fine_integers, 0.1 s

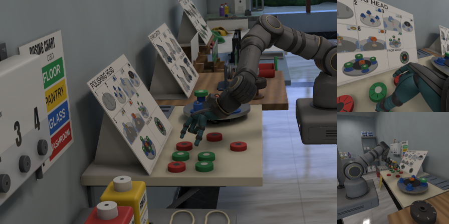R 509 356 55, 46 34 -82, 61 -80 1, 49, tips 13 -4 105, 12 79 105, 5 36 62. Base. Camera 309 1897 581, 16 -95 -27, -99 -15 -6
50922,35650,5461,-26828,-9089,-8428,4861,1271,-352,10450,1233,7925,10510,534,3613,6201,0,0,0

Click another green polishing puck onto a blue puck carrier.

52505,36855,3396,-26689,-9124,-8369,4436,1271,-52,10550,1233,7525,10610,535,3614,6213,15,-18,-5
